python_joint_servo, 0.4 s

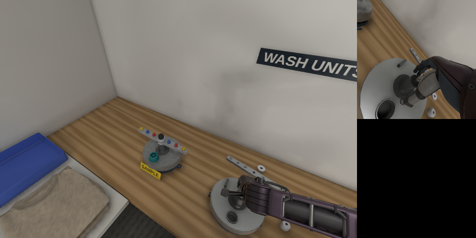R joints 78 25 -112 109 30 -67 95, 476 -1 124, 0 0 -100, 98 17 0, 61, tips 16 -6 103, 20 68 105, 6 67 106, -8 34 55, -18 33 50. Torso joints 762. Base. Camera 124 44 694, 66 40 -63, 52 -85 0
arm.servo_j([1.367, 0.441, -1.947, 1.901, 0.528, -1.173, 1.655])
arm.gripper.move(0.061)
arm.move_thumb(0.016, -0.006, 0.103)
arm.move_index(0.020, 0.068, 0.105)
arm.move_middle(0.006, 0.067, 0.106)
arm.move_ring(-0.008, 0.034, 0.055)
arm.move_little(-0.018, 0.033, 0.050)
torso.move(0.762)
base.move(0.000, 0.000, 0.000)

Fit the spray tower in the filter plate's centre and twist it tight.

arm.servo_j([1.417, 0.505, -1.997, 1.888, 0.561, -0.890, 1.374])
arm.gripper.move(0.043)
arm.move_thumb(0.013, 0.011, 0.104)
